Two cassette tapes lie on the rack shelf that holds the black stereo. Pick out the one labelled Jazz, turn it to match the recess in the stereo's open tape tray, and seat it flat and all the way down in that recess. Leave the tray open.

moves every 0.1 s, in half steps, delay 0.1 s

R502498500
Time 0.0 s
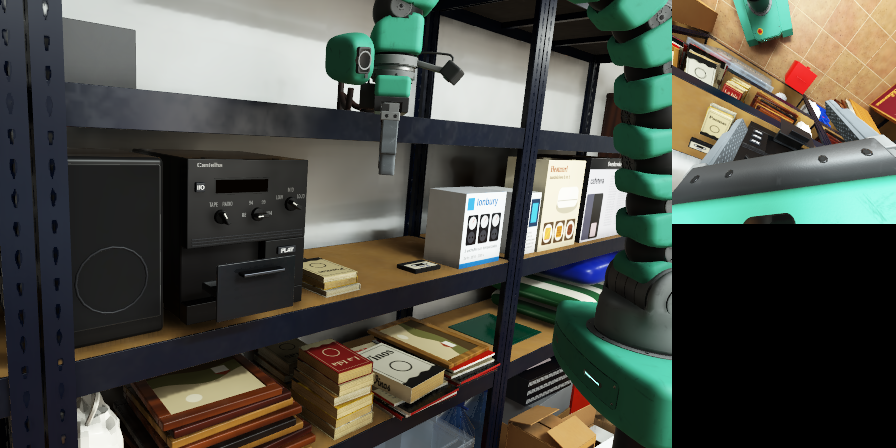C511 R519514437500600500492500400110e578435438

R500500500
R500506500e500508500
R502514500e500518500
R502522500e500526500
R500528500e500532500
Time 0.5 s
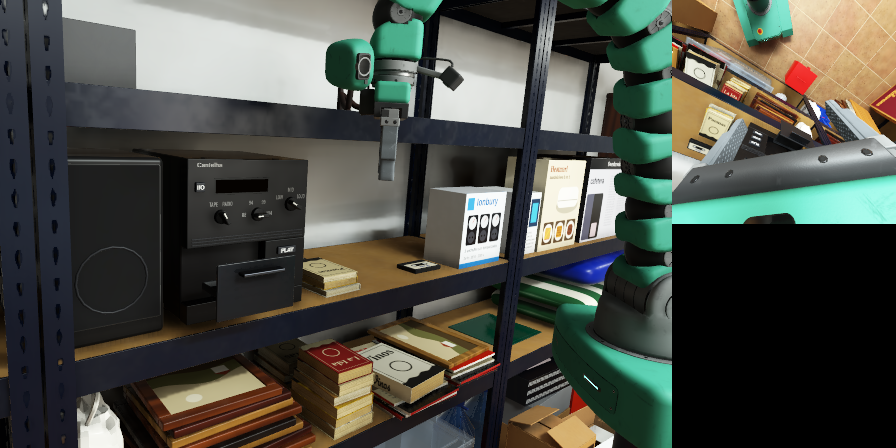C511 R519518437500600500492500400110e578439438

R500534500e500538500
R502542500e500542500
R502548500e500544500
R500548500e498544498
R502540500e500542498
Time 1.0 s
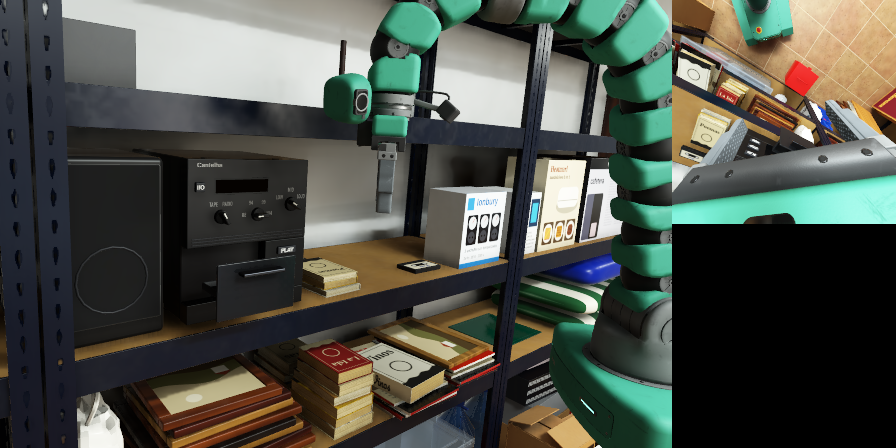C511 R519529437500600500492500400110e578447438

R502538500e500542500
R502540500e500542500
R500540500e500542500
R502540500e500542500
R502538500e500542500
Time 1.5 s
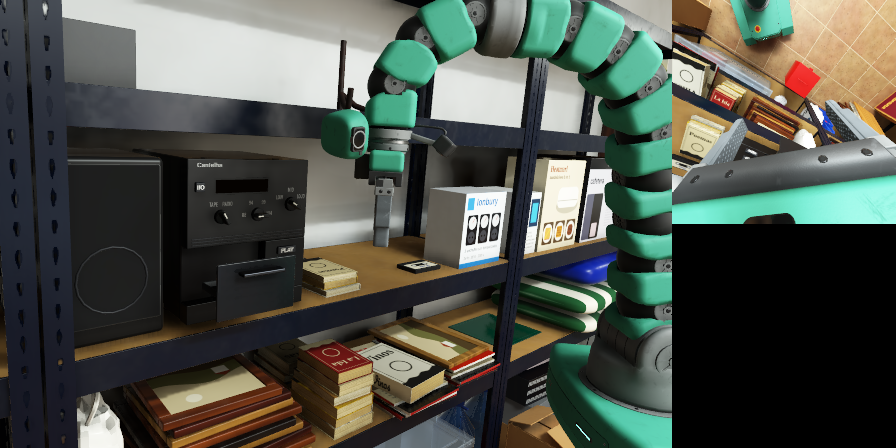C511 R519542437500600500492500400110e577461438

R502538500e500542500
R500540500e500542500
R500540500e500540500
R502536500e500538500
R502534500e500538500
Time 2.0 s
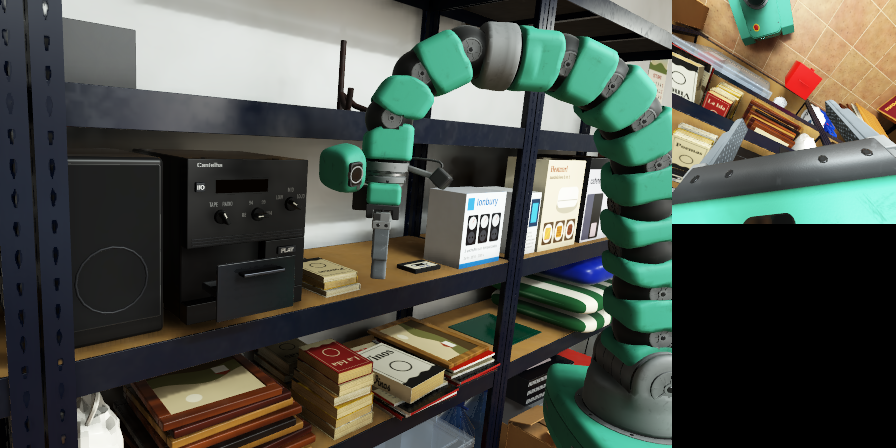C511 R519553437500600500492500400110e577473438

R500536500e500538500
R500532500e500538500
R502534498e502540500
R502540500e500542500
R500540500e500542500
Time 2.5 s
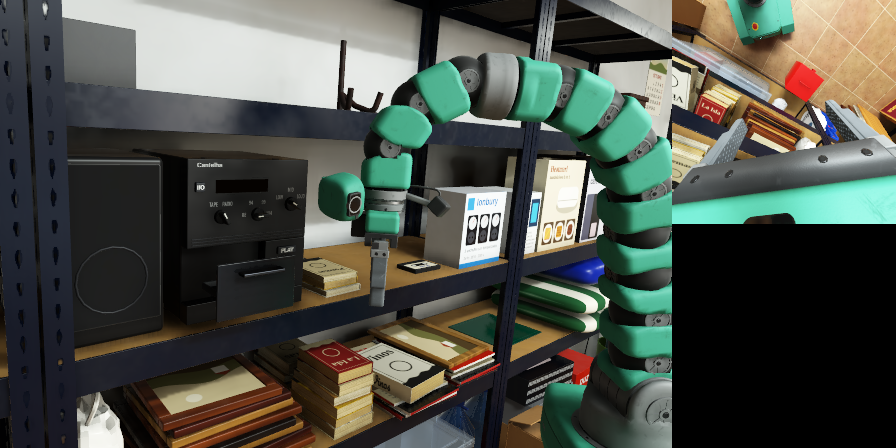C511 R519563437500600500492500400110e578481438

R500538500e500542500
R502540500e500542500
R502540500e500542500
R502538500e500542500
R500538500e500542500
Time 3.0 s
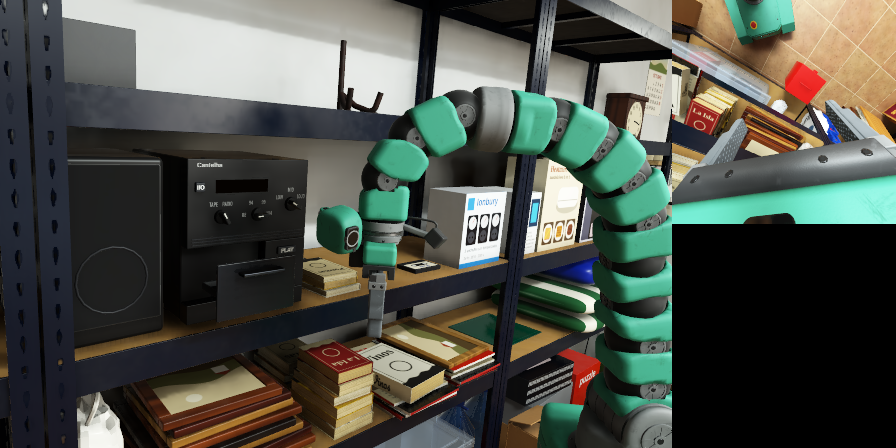C511 R519575437500600500492500400110e578495438

R500540500e500542500
R500538500e500540500
R502536500e500538500
R502534500e500538500
R502536500e500540500
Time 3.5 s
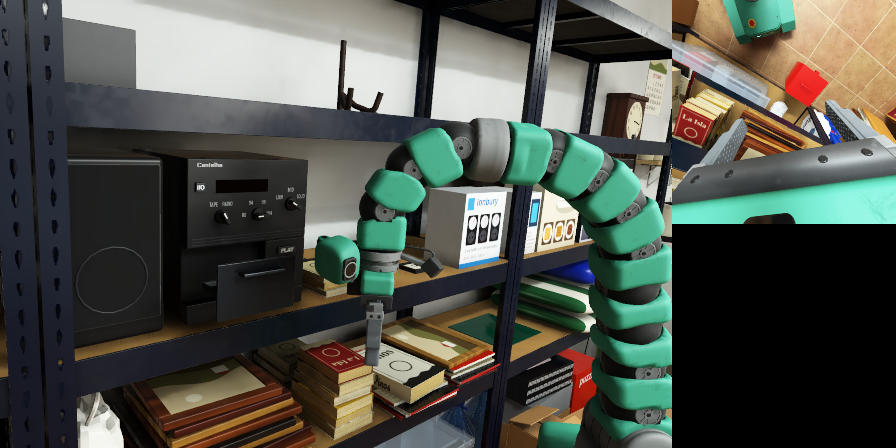C511 R519586437500600500492500400110e578506438

R500536500e500540500
R500530500e500538500
R500522500e502532500
R502514500e502522502
R500506500
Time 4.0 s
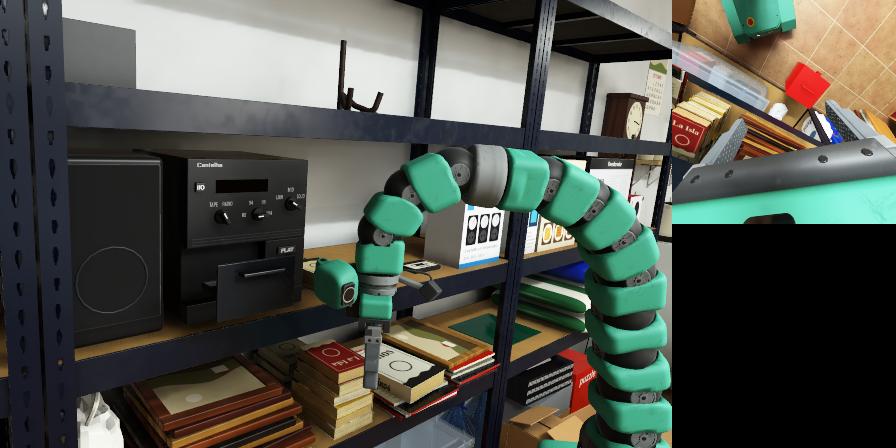C511 R519594437501600500492500400110e578515438

hold
hold
hold
R502498502
R502492512500504506500
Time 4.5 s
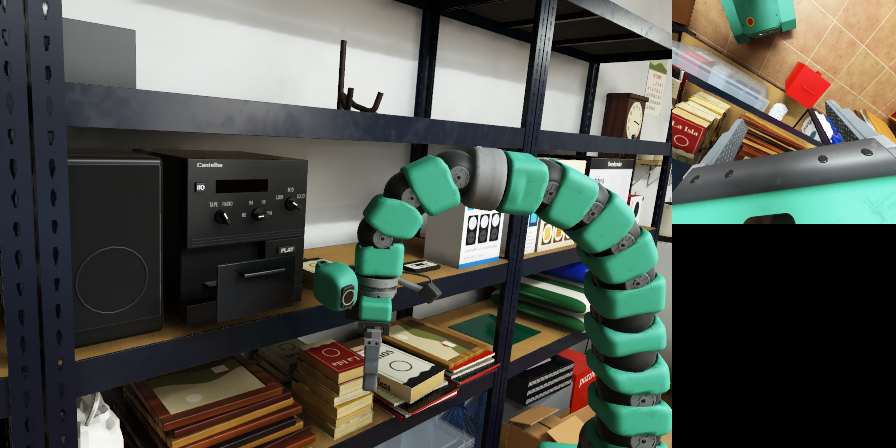C511 R519594437500600500492500400110e578515438

R499484526502510512500
R501474542504516518500
R499468556504518522500
R499460564505520526500
R499462564507522526500
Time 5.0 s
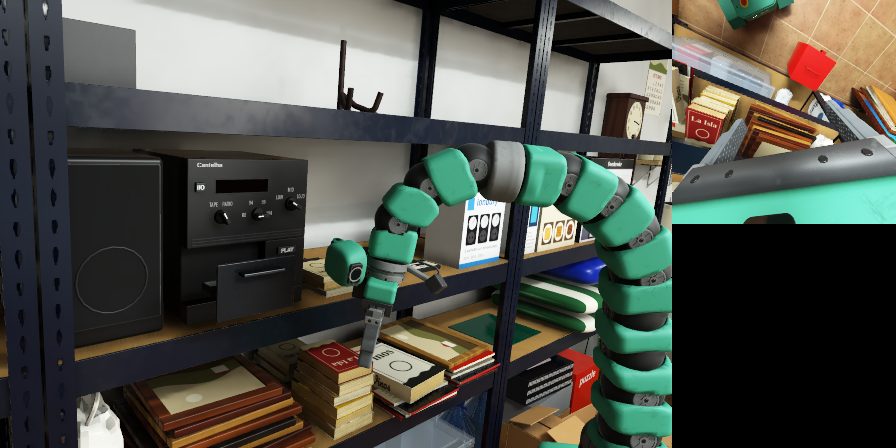C511 R518588448485599503480500402110e586512441

R499462566509524526500
R501462566509524526500
R499462566511522528500
R499462566513522526500
R497462568515524524500
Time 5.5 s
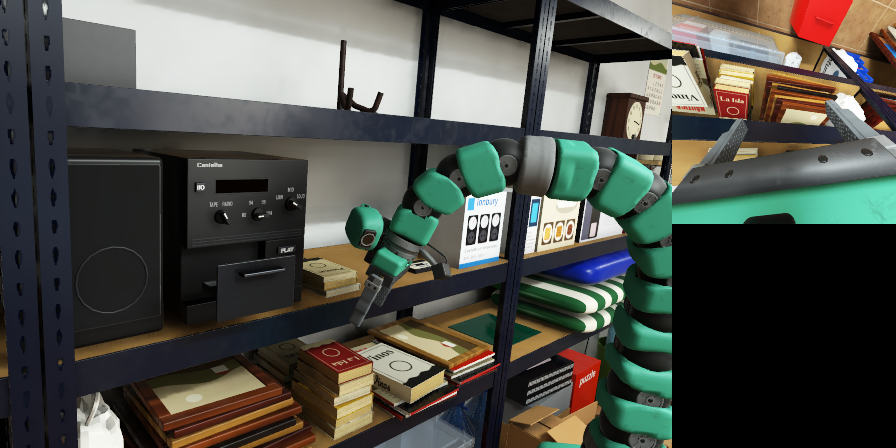C511 R518578468461590518457499410110e602509442

R494464572515524524500
R488464578515522524500
R484464586516522522500
R474470593518522520500
R466476599516520518500
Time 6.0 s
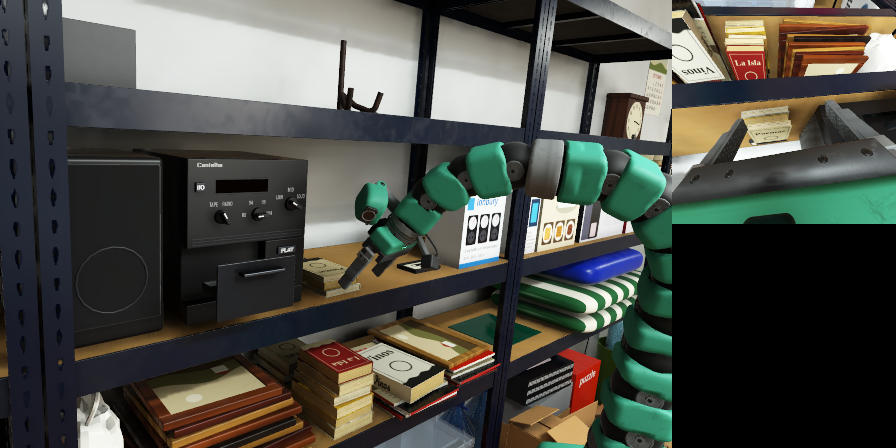C511 R513569490450577539439500421110e602511441

R456486599514516514500
R450492597512512512500
R446496593510510510500
R448498591508508508500
R446502591508508506500
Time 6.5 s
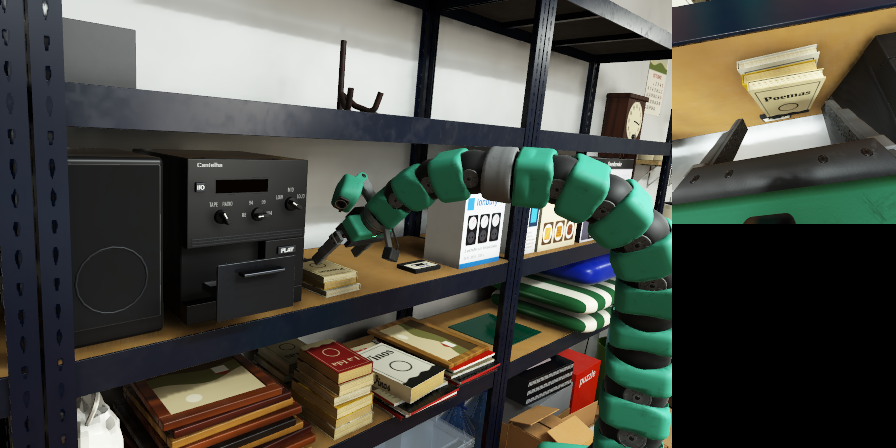C511 R502567514448570550431500428110e590513449

R446498593508508508500
R446500593508508508500
R446500591508506508500
R446506585504506504500
R448510581500506500500
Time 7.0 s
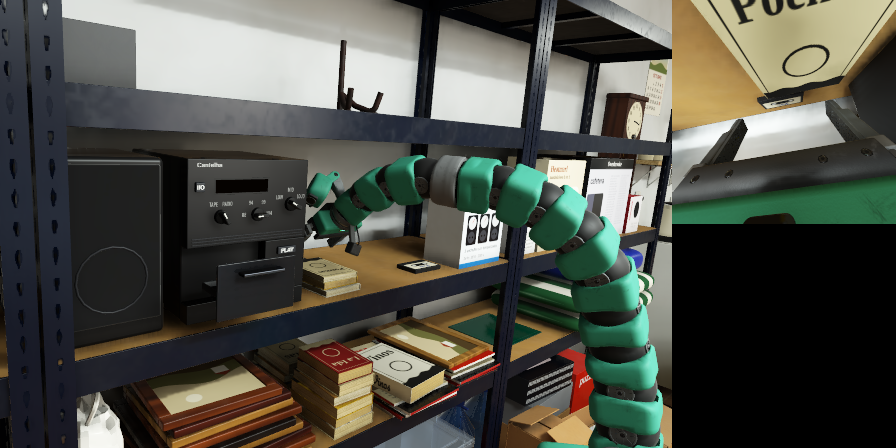C511 R485568541450565557425500434110e569521470

R453524567492502494500
R459530553486500490500
R469530541486500490500
R477526530488500492500
R488514516494498496500
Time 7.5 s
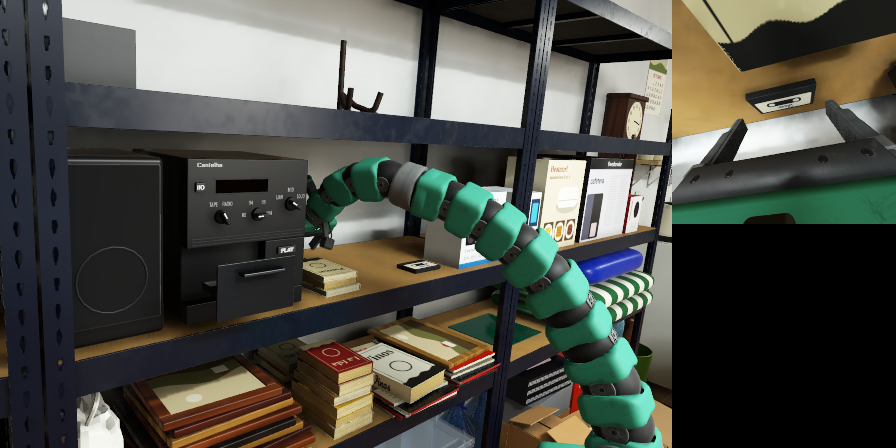C511 R475576554458576550423500436110e555531491

R494502506498498500500
hold
R502500500500500500500
hold
hold
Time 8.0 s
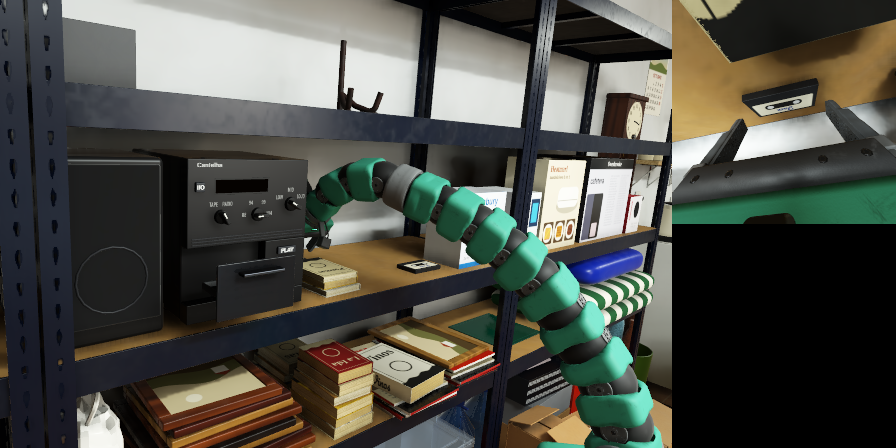C511 R475576555458576549424500435110e555532492

hold
R502496500
hold
hold
R492502510
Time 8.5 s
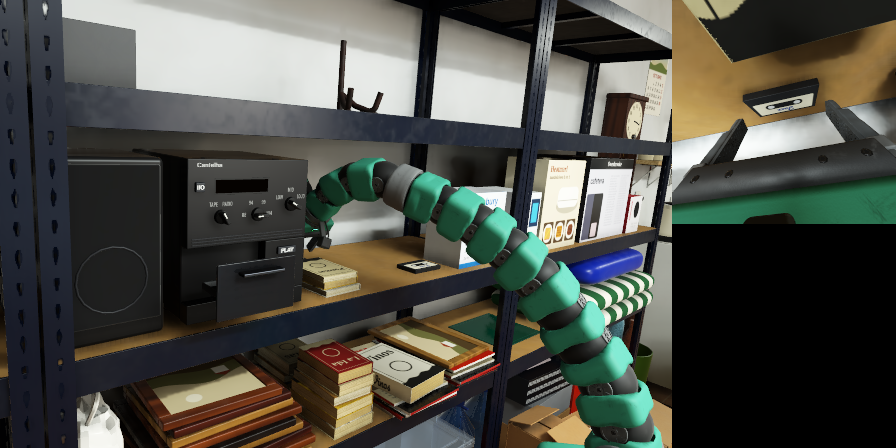C511 R475576555458576549424500435110e555532492

R484506520
R479514526
R482512522
R486512516
R492516510
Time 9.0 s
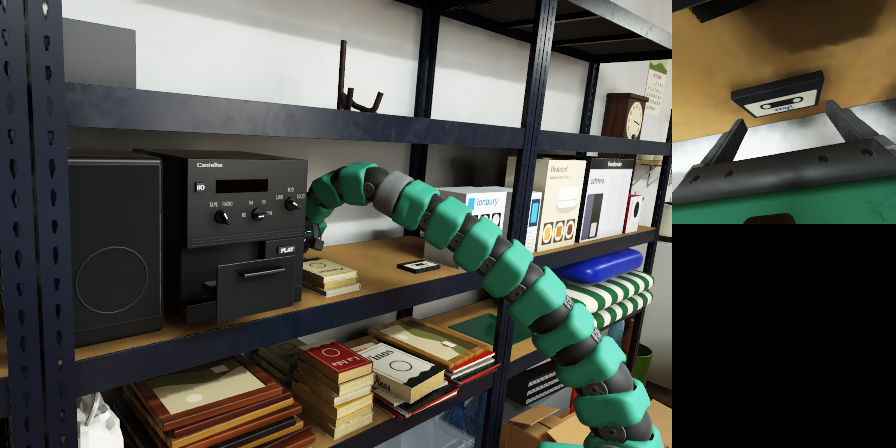C511 R470580560458576549424500435110e550538498

hold
hold
hold
R500498500500502500480
hold
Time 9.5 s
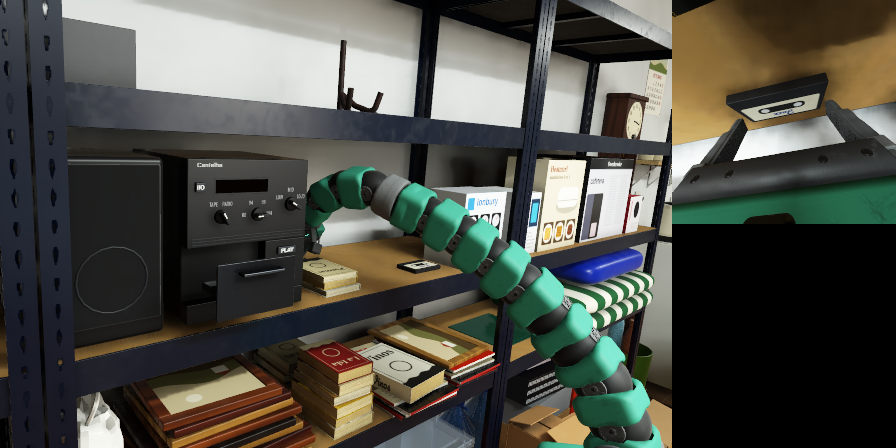C511 R470581561458576550424500436110e549539498

R500498500500500500500
hold
R502494500
R504484496
R508474492502500502500
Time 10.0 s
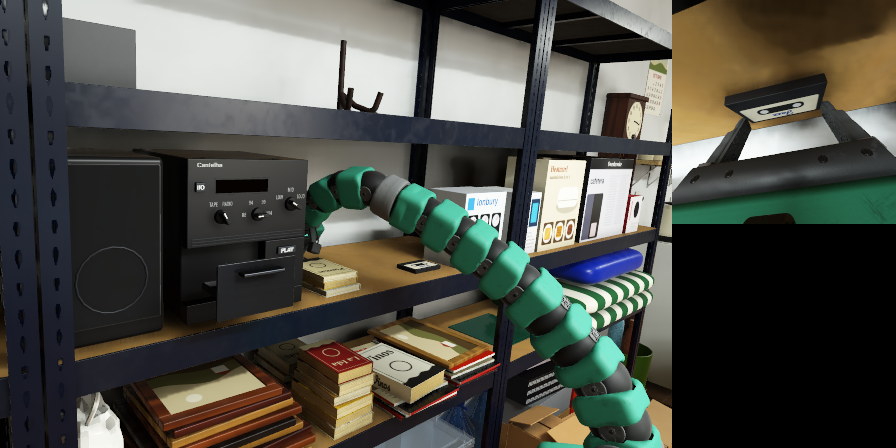C511 R470580561458576550424500436099e549539498

R512464486508500506500
R518458480512500510500
R523452474514500512500
R525452473514500512500
R520462478512500510500
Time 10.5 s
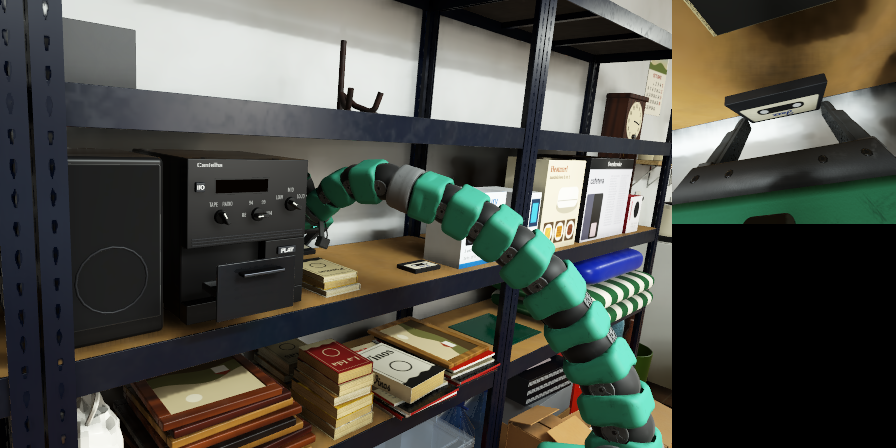C511 R474571556452567556424500435099e556531489

R514474484510500506500
R508486492
hold
hold
hold
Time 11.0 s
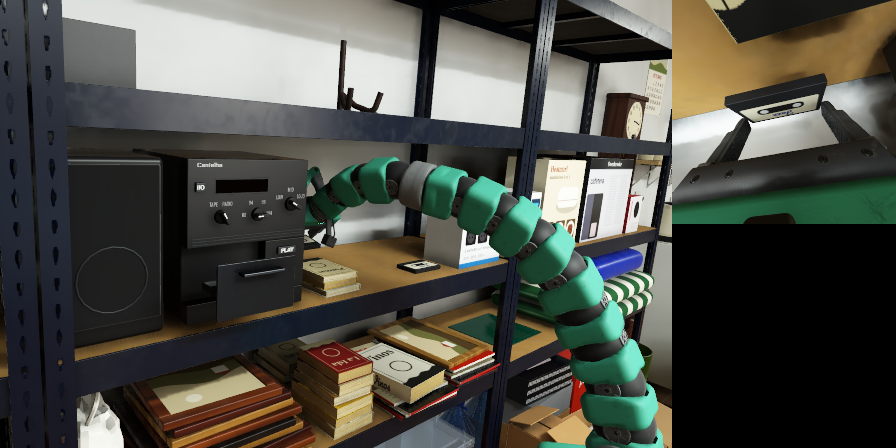C511 R476566553449562560424500435099e561527482

R512492486
R527486471
R541480451
R551482439498500498500
R560486425496500496500
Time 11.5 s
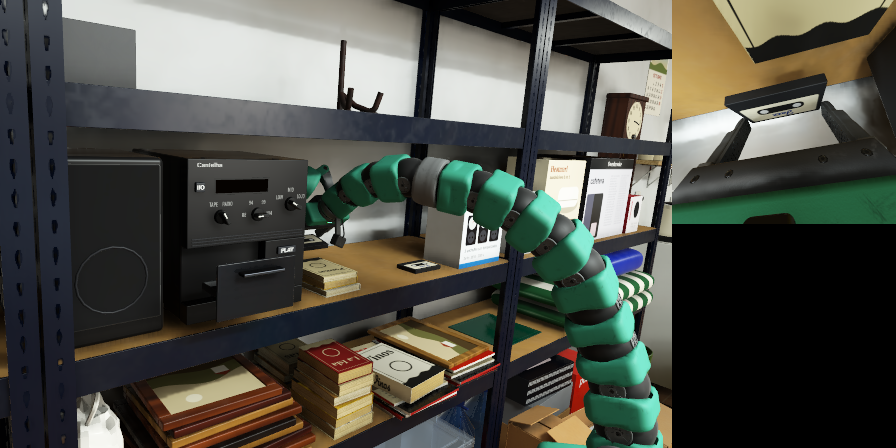C511 R484564544448561560424500435099e569521472

R562492421492500494500
R560498415490502492500
R560498415492502492500
R562502415492500492500
R560498415492500492500
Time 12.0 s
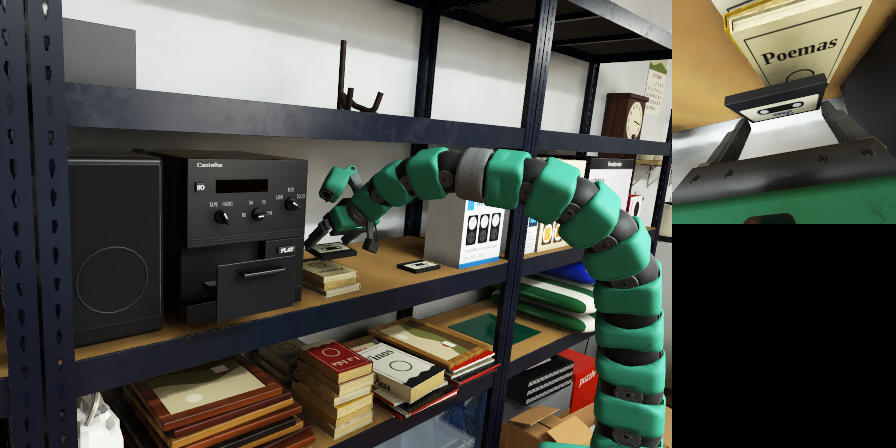C511 R499563524451566557424500435099e581516456

R554502411490502490500
R544500407490500490500
R528500403492500492500
R514502398492500494500
R494506398492500494500
